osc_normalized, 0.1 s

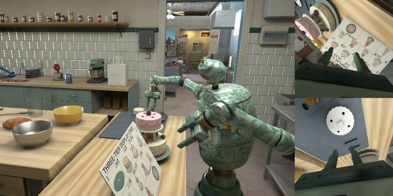R 478 -298 168, 16 35 -92, -91 41 -1, 38. L 358 433 271, 59 -42 -69, 9 88 -46, 65. Base. Camera 488 1198 637, 1 -97 -26, -100 -1 1

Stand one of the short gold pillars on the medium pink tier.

[-0.005, -0.137, -0.053, 0.009, -0.002, 0.003, 0.31, 0.000, 0.000, 0.000, 0.000, 0.000, 0.000, -0.19, 0.000, 0.000, 0.000]
